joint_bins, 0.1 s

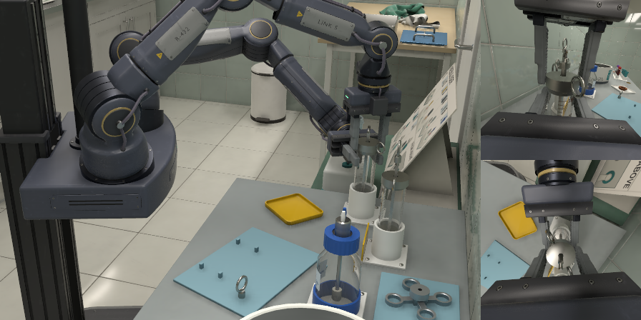R joints -27 56 -40 62 13 71 78, 607 -160 982, 0 0 -100, 99 15 0, 51. L joints 5 83 29 62 61 48 44, 608 -167 944, 12 -99 0, -99 -12 0, 43. Torso joints 535. Base. Camera 275 -1352 1486, 4 91 -41, 100 -4 1

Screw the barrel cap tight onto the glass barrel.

125 131 120 128 135 129 164 94 128 128 128 128 128 128 128 71 128 128 128 128
